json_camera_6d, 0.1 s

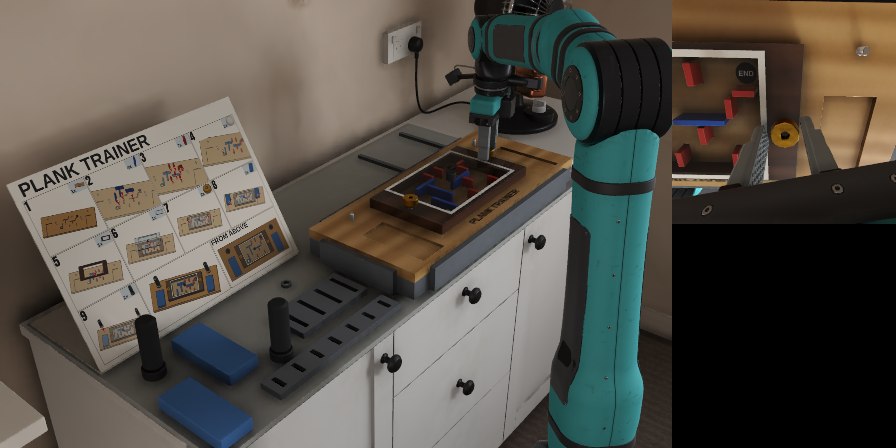R 297 -147 1603, 3 87 50, 45 -45 77, 35. Camera 792, -3 -86 -50
{"arm": {"position": [0.297, -0.147, 1.603], "rotation": [-0.893, -0.201, 0.403, 0.450, -0.454, 0.769], "gripper": 0.035}}

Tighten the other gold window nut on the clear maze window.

{"arm": {"position": [0.297, -0.147, 1.604], "rotation": [-0.994, 0.077, -0.082, -0.109, -0.500, 0.859], "gripper": 0.035}}
